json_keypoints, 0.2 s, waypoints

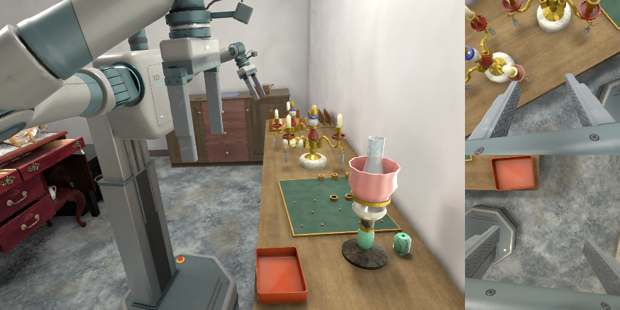R 454 -478 442, 0 0 -100, 0 -100 0, 128. L 371 524 332, 43 -7 -90, -23 -97 -4, 70. Base. Camera 638 -913 594, -28 89 -37, 96 26 -9
{"right": {"points": [454.0, -478.1, 561.9, 453.7, -404.2, 441.8, 453.7, -552.2, 442.0]}, "left": {"points": [320.0, 532.2, 439.8, 360.9, 480.5, 329.9, 381.5, 567.6, 333.1]}, "base": [0.0, 0.0, 0.000]}

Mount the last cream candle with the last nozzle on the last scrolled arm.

{"done": true}
